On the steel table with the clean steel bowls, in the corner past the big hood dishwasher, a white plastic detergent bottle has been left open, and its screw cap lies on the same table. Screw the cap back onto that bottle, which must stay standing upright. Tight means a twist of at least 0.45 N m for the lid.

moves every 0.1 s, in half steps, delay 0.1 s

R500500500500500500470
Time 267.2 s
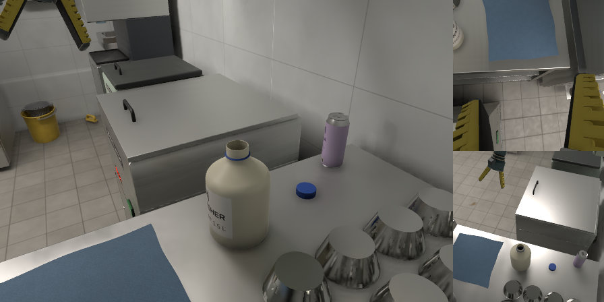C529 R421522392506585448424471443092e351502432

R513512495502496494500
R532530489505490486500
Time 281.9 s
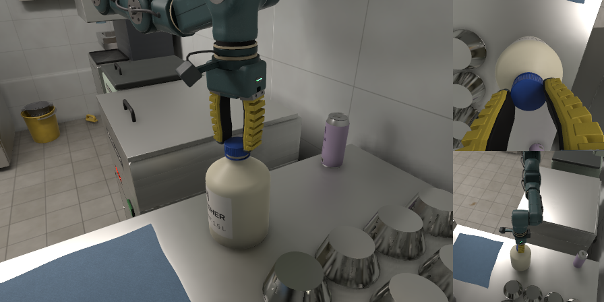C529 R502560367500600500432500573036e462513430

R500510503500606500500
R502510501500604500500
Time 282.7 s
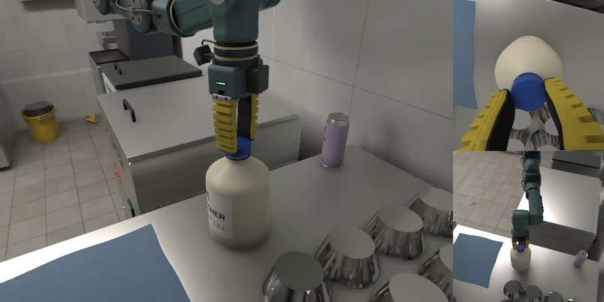C529 R502560368499600499571501571036e462513430

R500512500501606498500
R499514502500604500500
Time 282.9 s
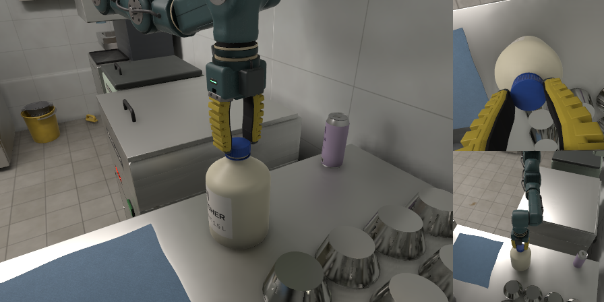C529 R503560368500600500592500539036e462513429

R499514502500604500500
R499516502500606500500
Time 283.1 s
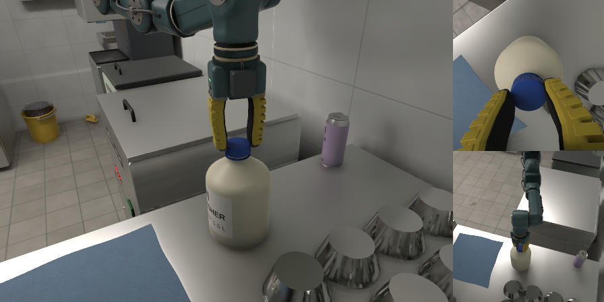C529 R503560368500600500599500512037e462513430

R498518503500602500500
R497526505500578500500
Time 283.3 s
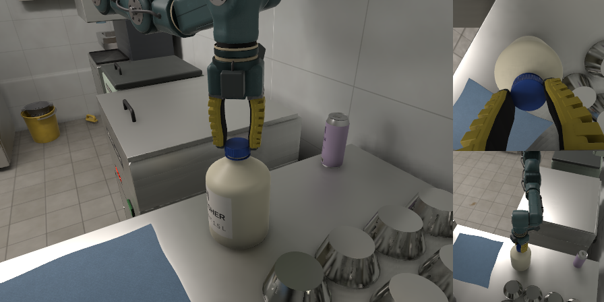C529 R503560368499600500594500465037e462513430

R495534507502554501500
R494536508502544501490
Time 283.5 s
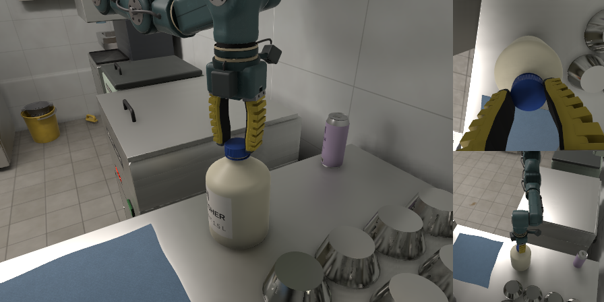C529 R503561368500600500584500446037e462514430

R493538510502542501490
R493538510503542502490
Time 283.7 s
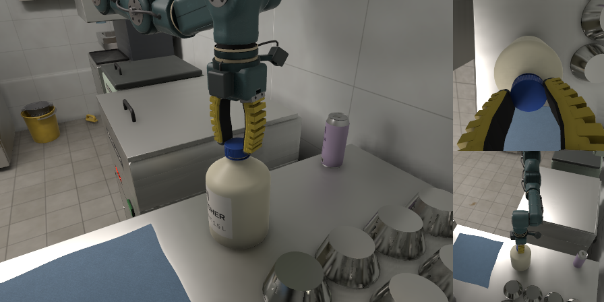C529 R503561368500600499572500431039e461514430

R493536510503542502490
R491536509503542502490
